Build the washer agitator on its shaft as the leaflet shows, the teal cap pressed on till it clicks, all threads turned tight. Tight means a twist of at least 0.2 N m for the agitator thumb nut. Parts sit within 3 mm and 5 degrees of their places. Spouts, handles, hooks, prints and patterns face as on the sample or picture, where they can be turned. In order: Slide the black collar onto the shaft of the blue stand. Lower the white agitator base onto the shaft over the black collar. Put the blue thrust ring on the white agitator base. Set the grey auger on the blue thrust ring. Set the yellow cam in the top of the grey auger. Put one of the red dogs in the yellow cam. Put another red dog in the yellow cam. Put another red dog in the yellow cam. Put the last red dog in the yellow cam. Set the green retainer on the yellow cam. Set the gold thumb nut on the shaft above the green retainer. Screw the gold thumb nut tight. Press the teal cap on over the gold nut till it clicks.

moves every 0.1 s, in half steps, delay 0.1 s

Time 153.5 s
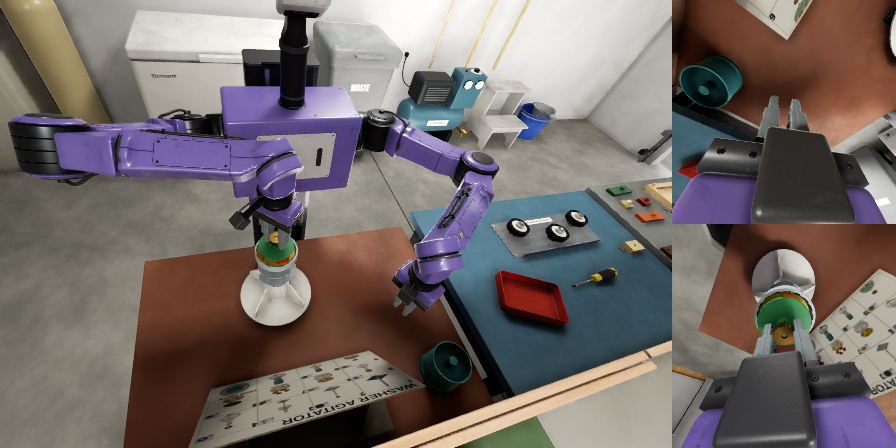C549 R493642351500600500589500454028e409587348 L571666328500600500434500575017e613616400

R498500500500642500500
R498500500500642500500e504450536
R498500500500642500500
R498500500500642500500e509448541
R498500500500642500500
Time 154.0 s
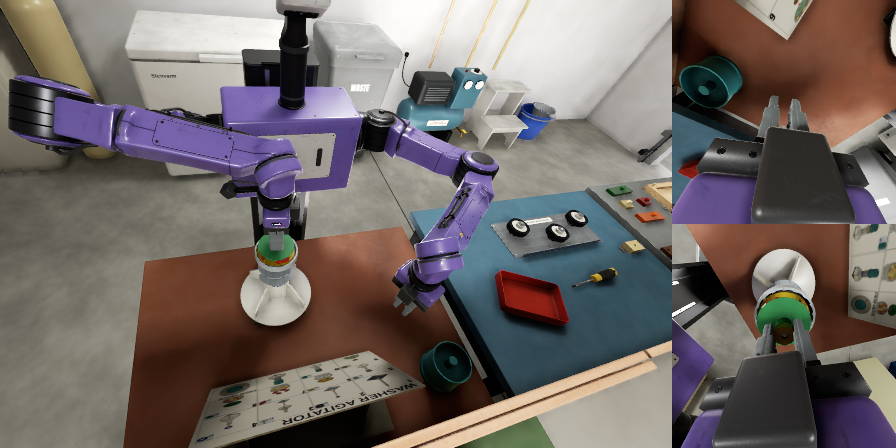C549 R493642351500600500514500401028e410577354 L571666328500600500434500575017e613616400

R498500500500642500500e514448546
R498500500500642500500
R498500500500642500500e520448554
R498500500500642500500e520452552
R498500500500642500500e517464541
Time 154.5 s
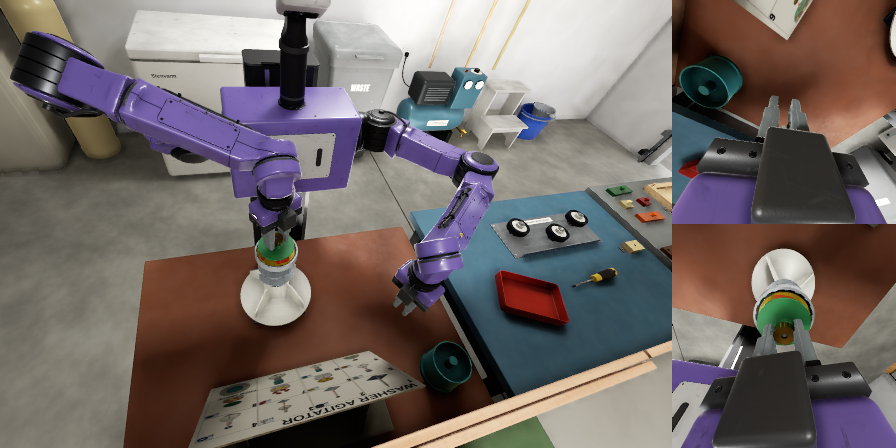C549 R493642351500600500428500431028e413567364 L571666328500600500434500575017e613616400

R498500500500640500500e512476528
R498500500500626500500e506486516
R498500500500606500500e502494507
R498500500500584500500e501496504
R498500500500566500500e500498502
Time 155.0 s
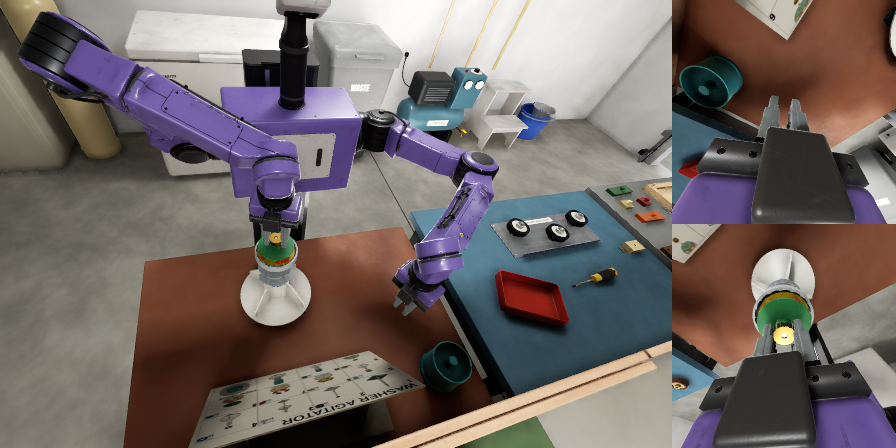C549 R493642351500600500400500509028e415562369 L571666328500600500434500575017e613616400

R498500500500544500500
hold
hold
R498500500500510500500
hold
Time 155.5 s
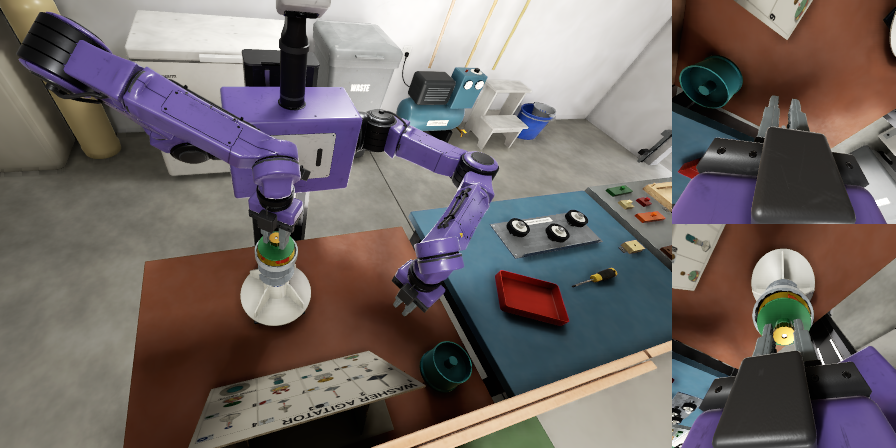C549 R493642351500600500406500534028e415562369 L571666328500600500434500575017e613616400

hold
R498500500500508500518
hold
hold
R501498502500502500500
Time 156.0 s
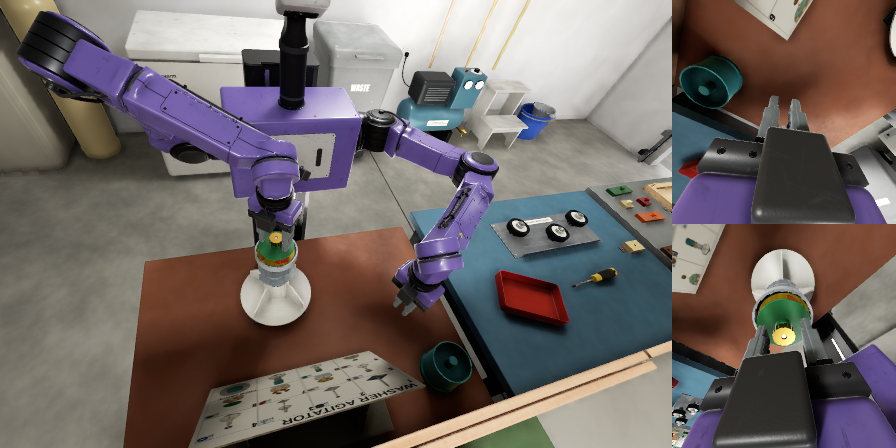C549 R493642351500600500407500537046e415562369 L571666328500600500434500575017e613616400

hold
hold
R500500500
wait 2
R494474499500498500500e483512492 L524506485500498500524
R482450496500494500500e465520492 L549512468
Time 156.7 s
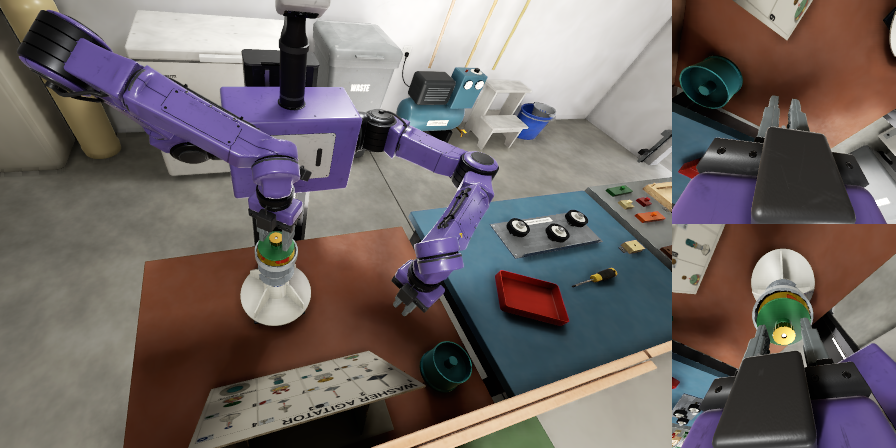C549 R493642351500600500407500538046e415562369 L571666328500600500434500575017e613616400

R446442485500480500500e424546484 L581520447500494500500
R406452471500468500500e391566490 L602526434500494500500
R374466461500456500500e370592493 L617530425500492500500
R356476457500450500500e365608505 L622534422500492500500
R350482456500446502500e373616515 L622536422498492500500
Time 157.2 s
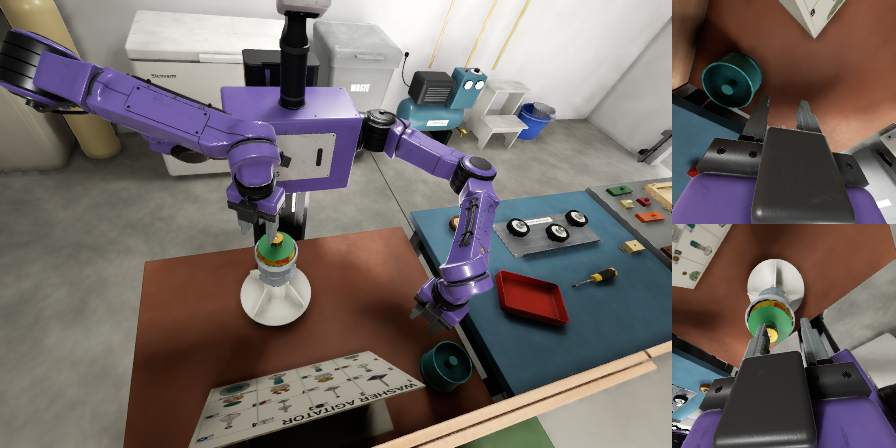C549 R482633348501600500403501525046e400570367 L585669319500600500432499573041e612619398

R350482456500446502500e386622522 L616538429498494500500
R348482455500446502500e402620530 L589546445499494498500
R348482455500446502500e417614538 L557550466
R348484457500446502500e433608539 L527540482
R352484458499448504500e448598537
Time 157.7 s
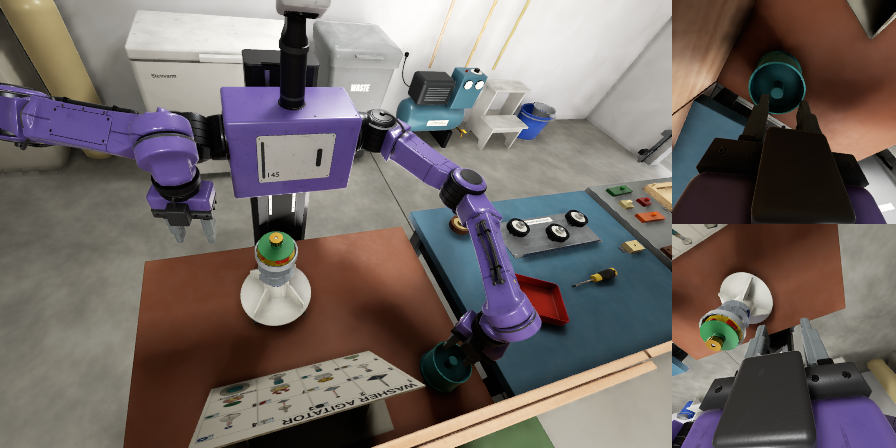C549 R453629339502600500401502490046e378594372 L605677306499600501428499570041e605623390

R373486463499454504500 L505510497
R398490469499464504500
R437494481500476502500
R465496490
hold
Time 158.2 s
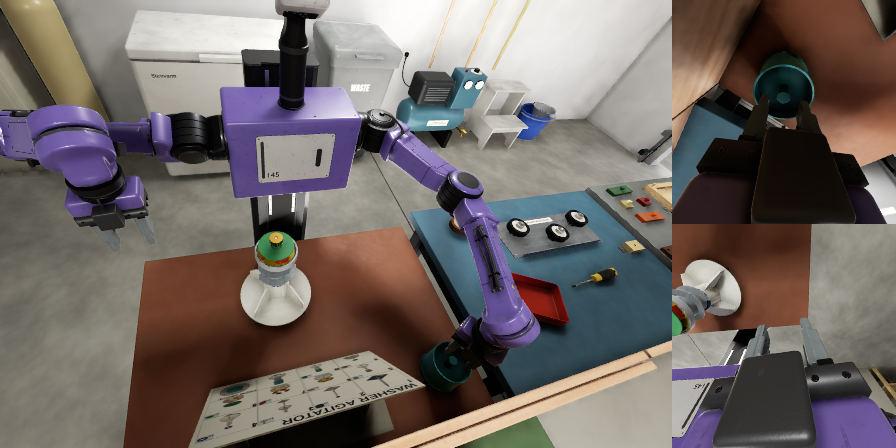C549 R430626332501600500407501462046e370609378 L606680305500600500428500570041e604624389

hold
R500500500
hold
hold
L500516500
L502532500
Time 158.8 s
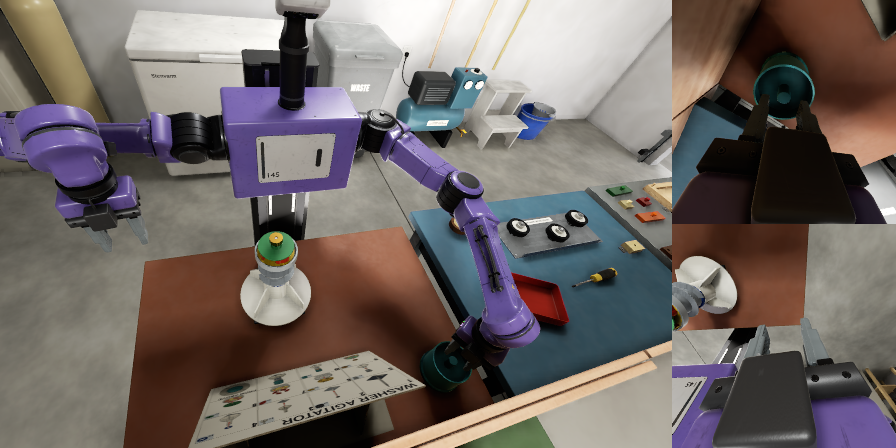C549 R428626332500600500408500460046e370610378 L606680305500600500428500570041e604624389

L501548502
L500554500
L500554502
L500548500
L500534500
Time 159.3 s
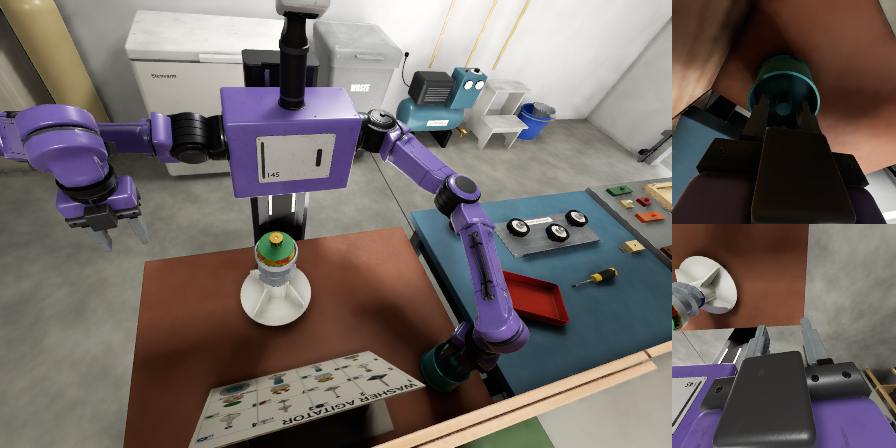C549 R428626332500600500408500460046e370610378 L607689306500600500428500569041e603627389

hold
hold
hold
hold
L500500500500500500460
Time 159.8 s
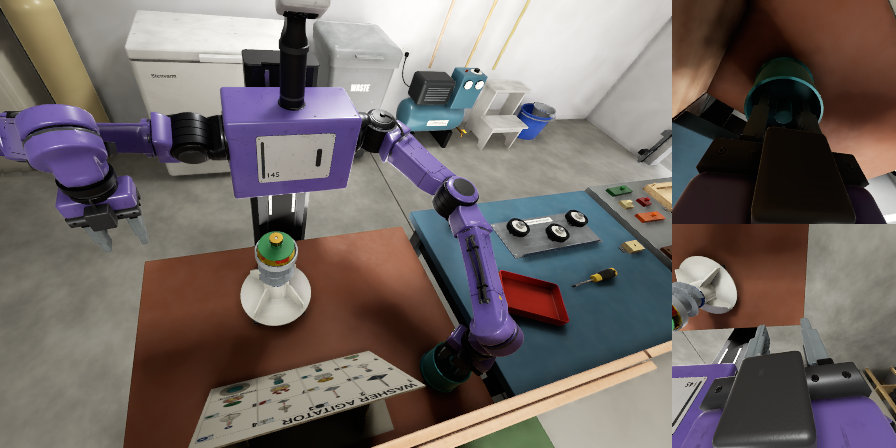C549 R428626332500600500408500460046e370610378 L607693305500600500428500570041e603629389

hold
hold
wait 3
L495474503
L486448505e510484509
L463420516
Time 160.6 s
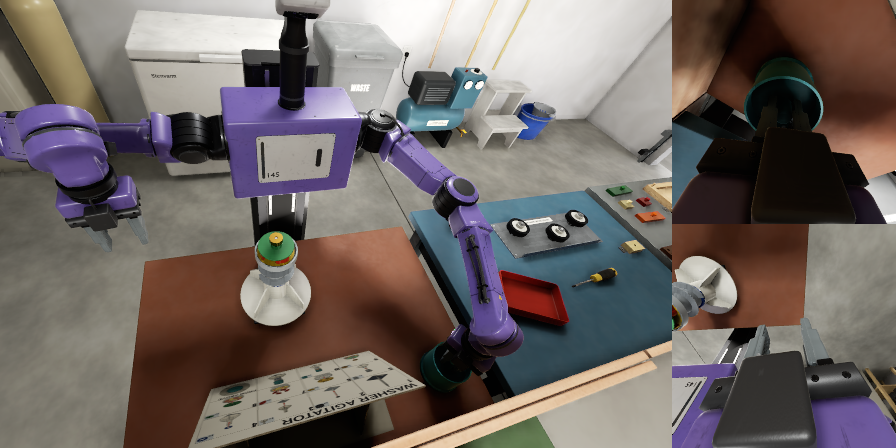C549 R428626332500600500408500460046e370610378 L607693305500600500428500569021e603629389

L436406528
L413402537
L399402542
L392404546e515454516
L390404546e508454510
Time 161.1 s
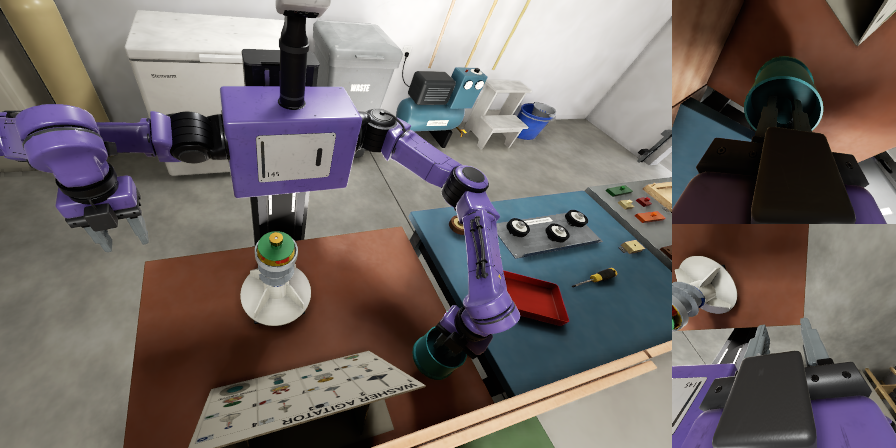C549 R428626332500600500408500460046e369609378 L597677309501600499428501569021e608621393

L388404547e501456504
L390404546e496450501
L388406547
L388406545
L388406545
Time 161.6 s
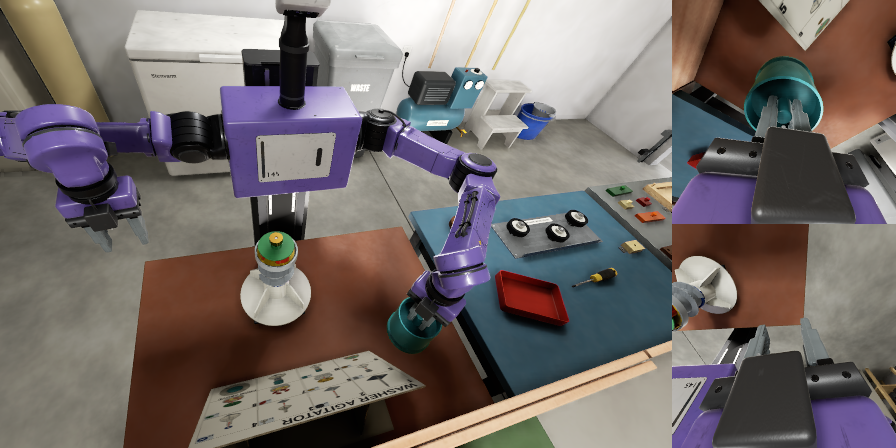C549 R428626332500600500408500460046e369609378 L574657319501600499428501569021e608612395

L390404546
L390404548e465432490
L388404547e460432488
L388406547e452432486
L388406545
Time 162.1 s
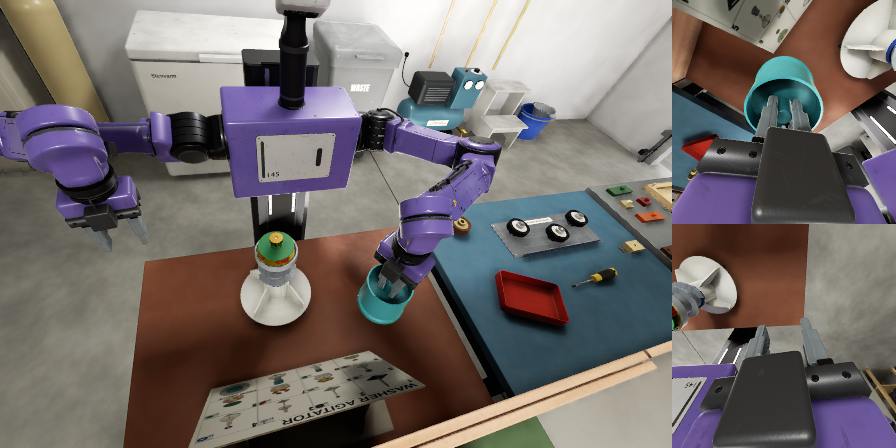C549 R428626332500600500408500460046e369610378 L552639327500600500428501569021e603599393

L386412547
L381420550
L376434553e433440488
L370448553e429448487
L366464554e424458484
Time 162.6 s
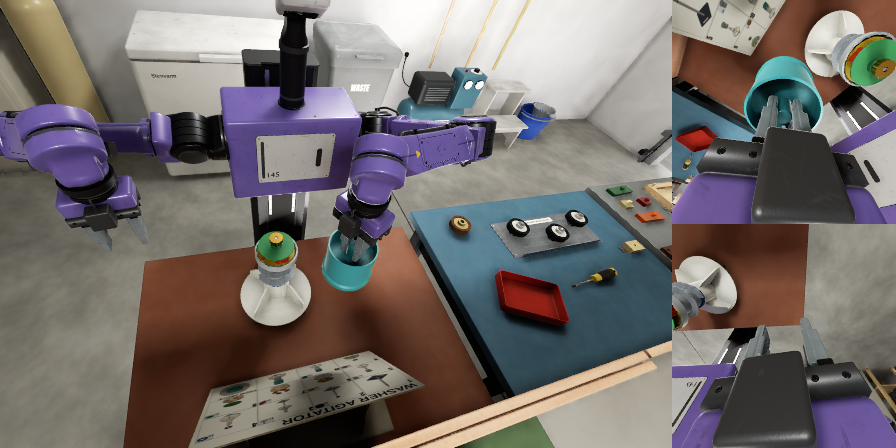C549 R428626332500600500408500460046e370609378 L530622336501600500428501569021e591585391

L363478556e420462483
L363490558e415468484
L368498555e417474484
L393510544
L423520531
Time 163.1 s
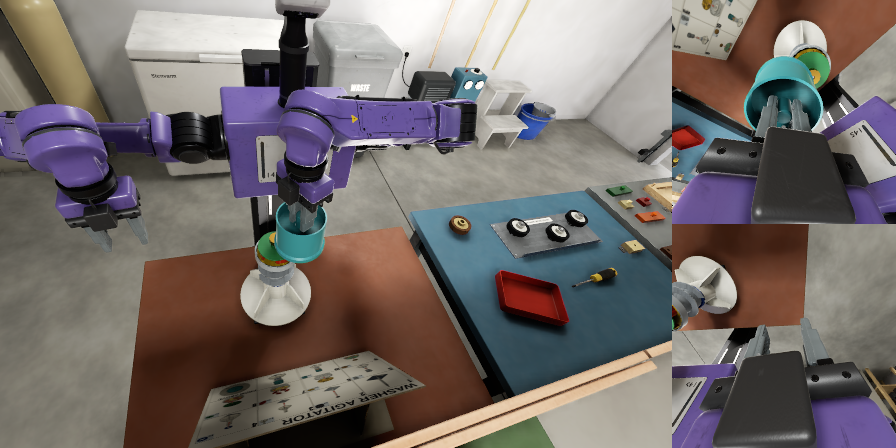C549 R428626332500600500408500460046e370610378 L506618346501600500428500569021e575577387

L457520518
L482514508
hold
L500504502
hold
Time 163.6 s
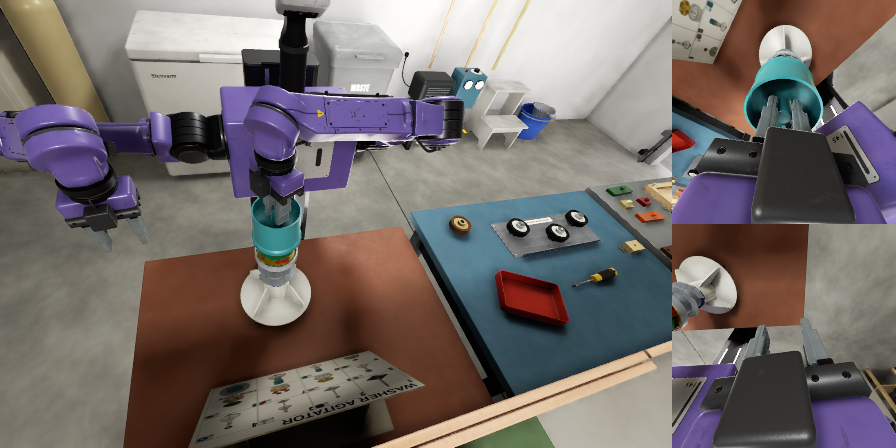C549 R428626332500600500408500460046e369609378 L494620351500600500428500569021e569576386

hold
hold
hold
hold
L500518498
L500540498
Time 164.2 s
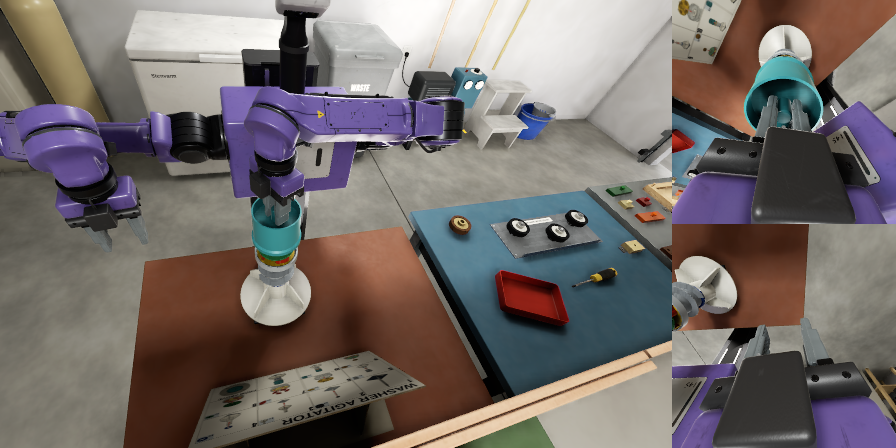C549 R428626332500600500408500460046e369610378 L494621351500600500428500569021e569577386

L500560498e511530482
L500566500e513534480
L500558500
L500546500
L500536500
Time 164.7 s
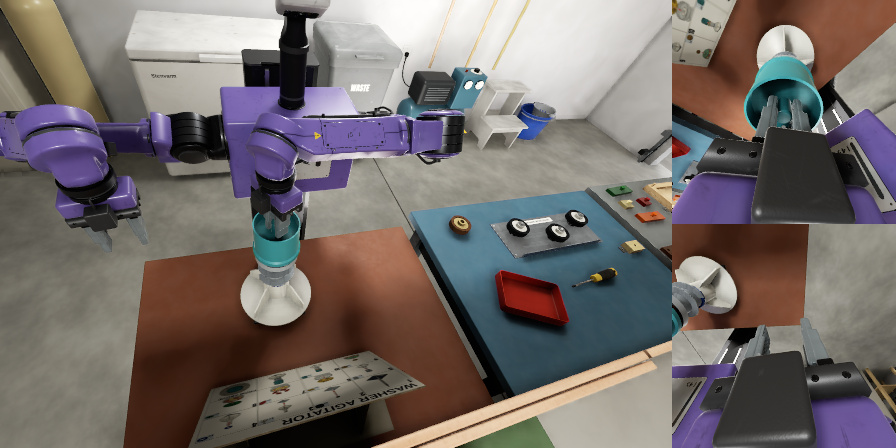C549 R428626332500600500408500460046e369610378 L494632351500600500428500569021e571581383

L500530500
L500528500
L500530500
L500532500
L500532500500502500500
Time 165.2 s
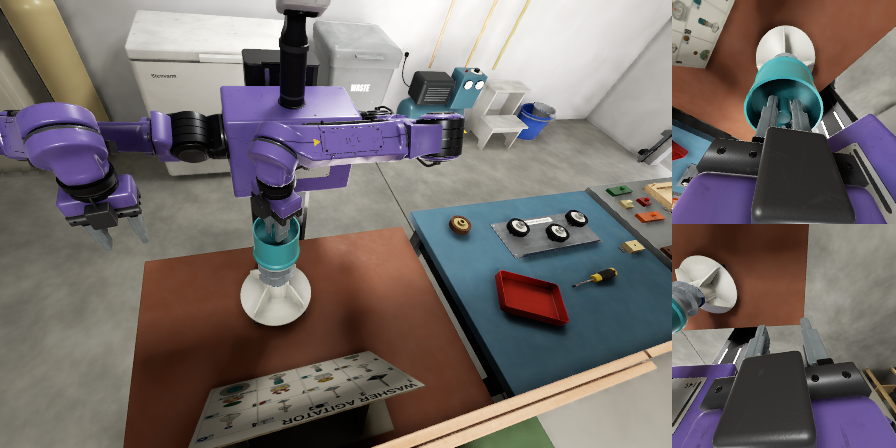C549 R428626333500600500408500460046e369609378 L494635351500600499428501569021e571583382

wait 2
L500530498
hold
L500528498
L500520498
L500510498e503508497
L500498498500500500500e502504499
L500490498
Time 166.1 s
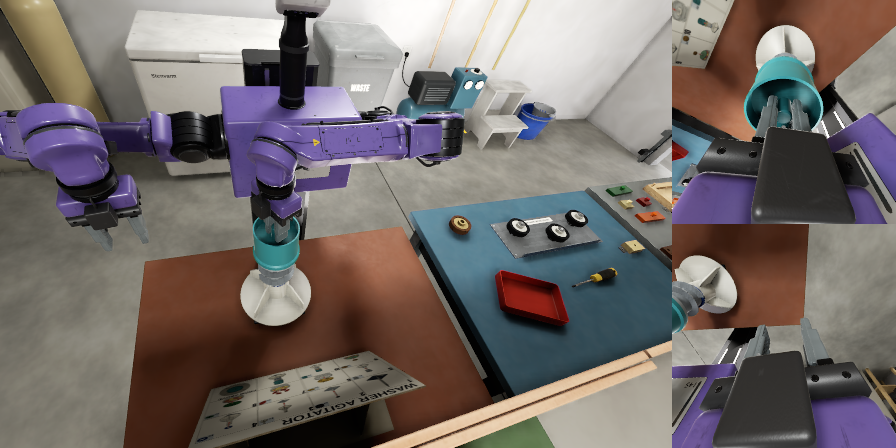C549 R428626332500600500408500460046e369610378 L493635351500600500428500570021e571583382

L500488500
hold
hold
hold
L502498500
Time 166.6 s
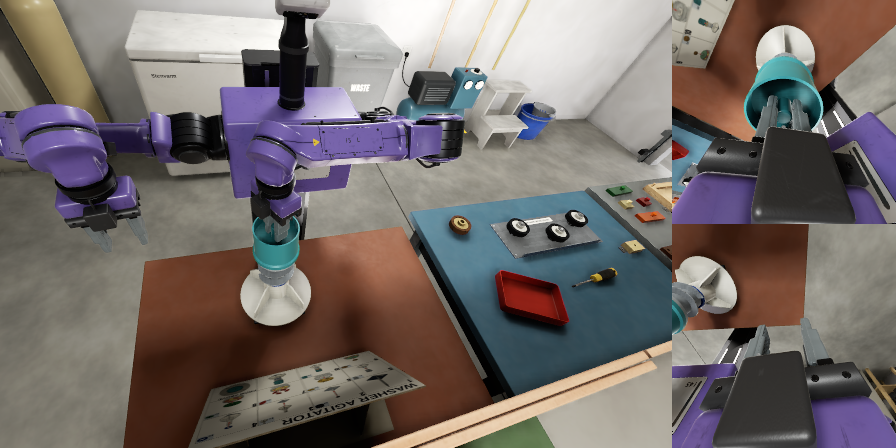C549 R428626332500600500408500460046e370610378 L493634351500600500428500570021e571583382

L502502500
L502504500
hold
hold
L500500500
hold
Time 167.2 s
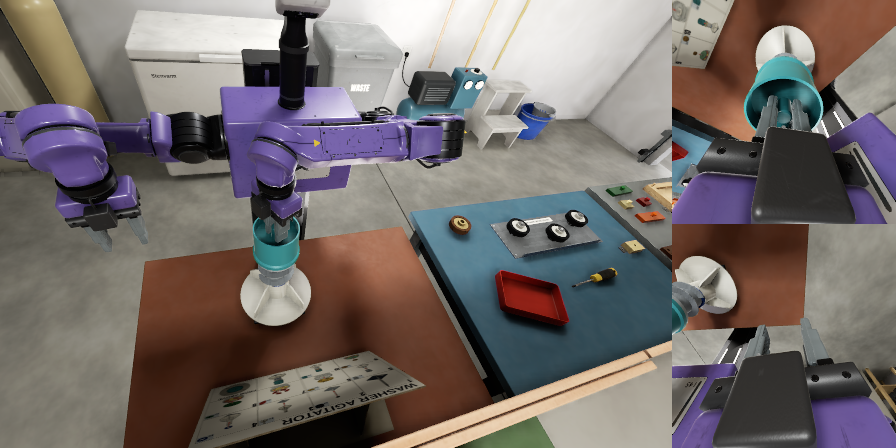C549 R428626332500600500408500460046e370609378 L493635351500600500428500570021e572583382

hold
L500498500500500500518
hold
hold
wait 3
L502476500
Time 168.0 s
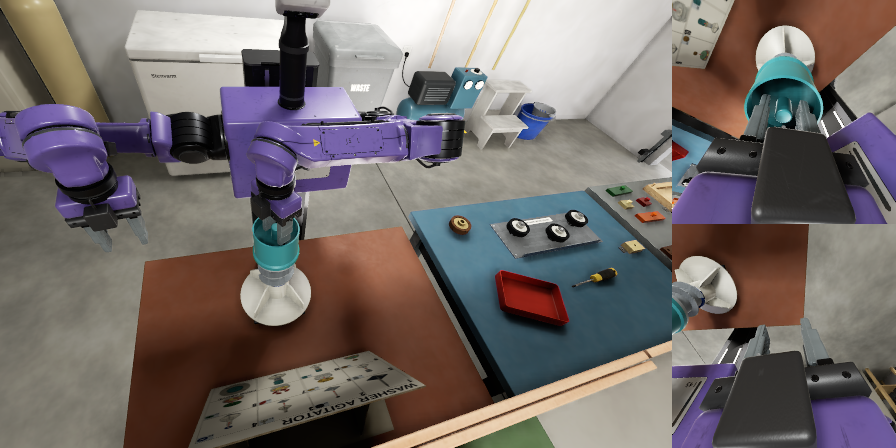C549 R428626332500600500408500460046e369610378 L493634351500600500428500570039e571583382

L506454501
L527438508e519474523
L555440517500502500500e546478532
L590458528500504500500e581490540
L615476536e603502549
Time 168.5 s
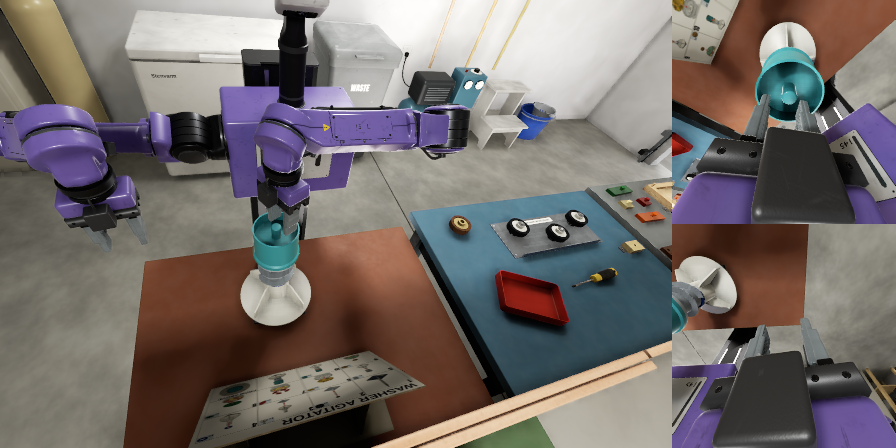C549 R428626332501600500408500460046e369610378 L498626352500600500429500570039e573580385

L630492540500504500500e616514559
L636500541502504500500e618522565
L638504541502506499500e616528573
L638506543e610532580
L638508543502506499500e602536588
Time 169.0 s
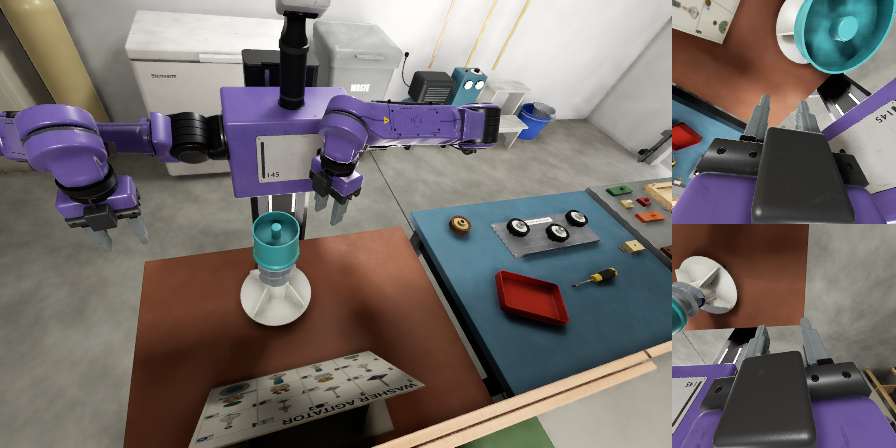C549 R428626332501600500408500460046e369610378 L523624359499600499431500572039e595582396

L638508543e596542595
L638508541500504498500e587546599
L632508540500504498500e577548599
L613506535500504498500
L590506528
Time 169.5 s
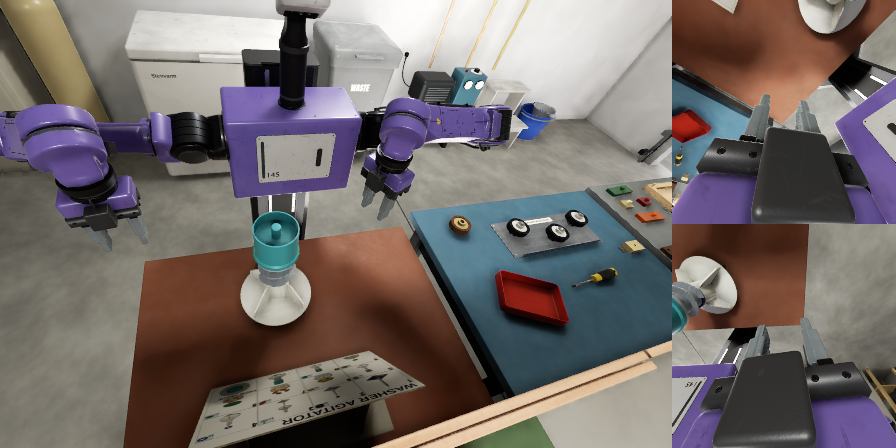C549 R428626332501600500408500460046e369610378 L549625367499600499433500574039e613590414

L555504517
L529502509
hold
hold
hold
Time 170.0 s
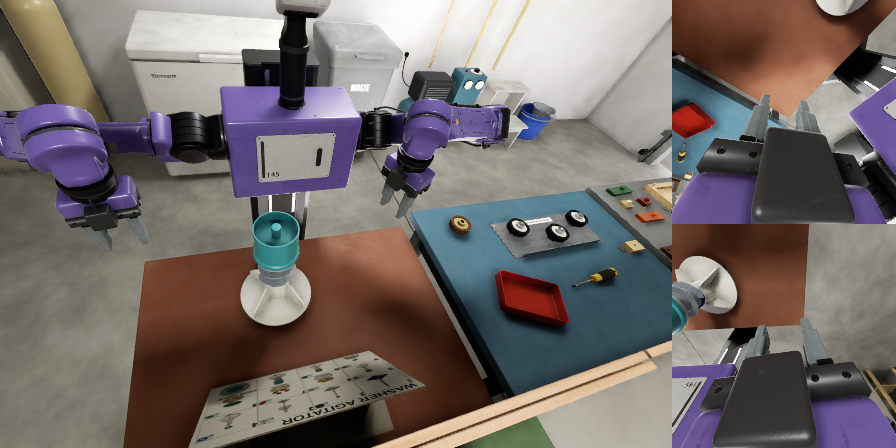C549 R428626332500600500408500460046e369610378 L558626370500600500434500575039e619594423

hold
hold
hold
hold
hold
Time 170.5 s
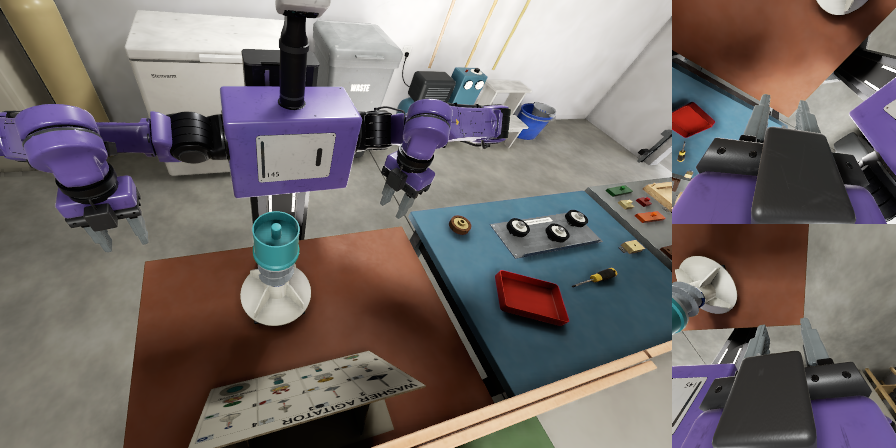C549 R428626332500600500408500460046e369609378 L558626370500600500434500575039e619594423

hold
hold
hold
hold
hold
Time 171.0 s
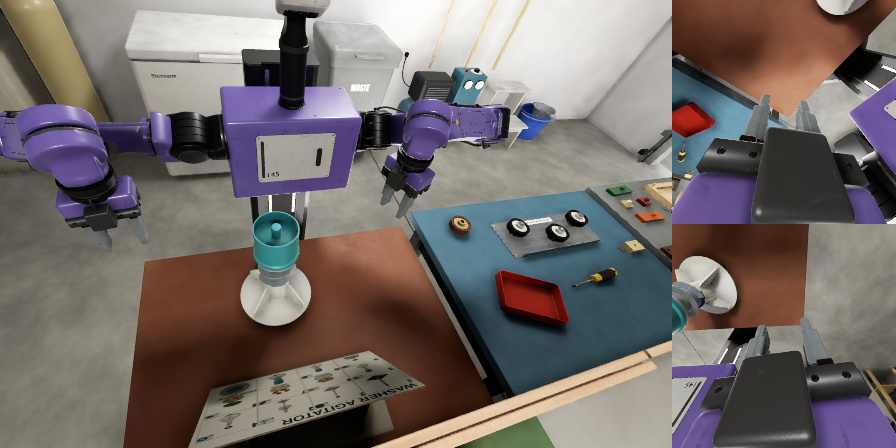C549 R428626332500600500408500460046e369609378 L558626370500600500434500575039e619594423

done
